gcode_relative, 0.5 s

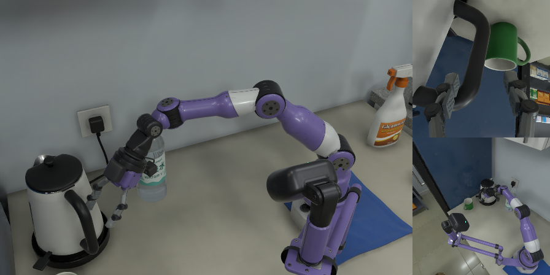R 421 329 173, 30 59 -75, -95 27 -17, 51. Camera 3 816 846, 28 -74 -62, -93 -36 1

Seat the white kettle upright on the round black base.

G91 G1 X-38.2 Y-20.9 Z56.4
